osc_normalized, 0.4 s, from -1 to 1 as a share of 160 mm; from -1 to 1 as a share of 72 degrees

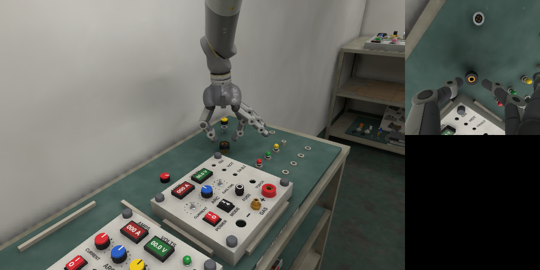R 650 -105 77, -4 -3 -100, -75 -66 5, 41, tips 0 -33 176, 30 124 157, 0 31 178, -30 125 157. Base. Camera 179 510 501, 60 -65 -48, -75 -66 -5

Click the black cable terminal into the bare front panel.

[0.002, 0.004, -0.114, 0.000, 0.000, 0.000, 0.56, 0.000, 0.017, -0.001, 0.000, 0.010, -0.004, 0.000, -0.028, -0.003, 0.000, -0.001, 0.008, 0.000, 0.000, 0.000]
